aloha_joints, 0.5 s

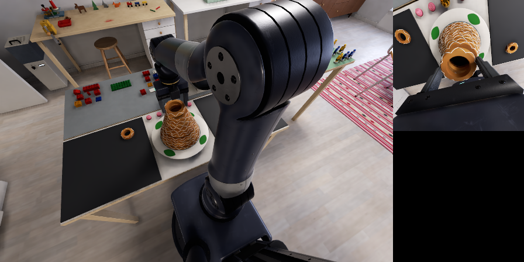R joints -6 13 96 0 71 6, 419 40 239, 0 0 -100, 0 -100 0, 84. Torso joints 482. Base. Camera 5 125 694, 50 -22 -84, -40 -92 0
[-0.107, 0.229, 1.669, 0.005, 1.247, 0.102, 0.76, 0.482, 0.000, 0.000, 0.000]

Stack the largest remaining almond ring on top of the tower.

[-0.094, 0.232, 1.667, -0.001, 1.247, 0.092, 0.74, 0.482, 0.000, 0.000, 0.000]
